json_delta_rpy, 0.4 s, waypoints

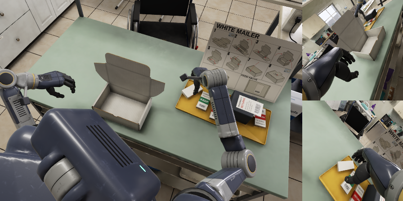R 641 -104 975, 4 4 -100, 94 35 5, 69, tips 15 6 124, 21 92 125, 4 88 125, -12 88 121, -27 89 109. L 364 387 995, 20 -17 -97, -74 62 -26, 33, tips 15 -22 124, 21 -71 125, 4 -71 125, -13 -71 122, -27 -73 109. Base. Camera 11 -109 1753, 51 17 -84, 37 -93 4

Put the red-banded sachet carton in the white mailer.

{"right": {"position": {"x": 49.1, "y": -0.9, "z": -18.7}, "rotation": {"roll": 2.3, "pitch": -2.6, "yaw": 27.4}, "grip": 0.66, "thumb": {"thumb_x": 0.5, "thumb_y": 1.1, "thumb_z": 0.0}, "index": {"index_x": 0.0, "index_y": -5.8, "index_z": 0.0}, "middle": {"middle_x": 0.0, "middle_y": -0.7, "middle_z": 0.0}, "ring": {"ring_x": 0.0, "ring_y": -0.5, "ring_z": 0.0}, "little": {"little_x": -0.1, "little_y": -0.6, "little_z": -0.2}}, "left": {"position": {"x": -0.3, "y": 0.1, "z": 0.0}, "rotation": {"roll": 0.0, "pitch": -0.1, "yaw": 0.0}, "grip": 0.34, "thumb": {"thumb_x": 0.1, "thumb_y": 0.1, "thumb_z": 0.0}, "middle": {"middle_x": 0.0, "middle_y": -0.5, "middle_z": 0.0}, "little": {"little_x": -0.1, "little_y": -0.1, "little_z": 0.0}}, "base": {"forward": -0.1, "left": 0.2, "turn_left": 0.0}}
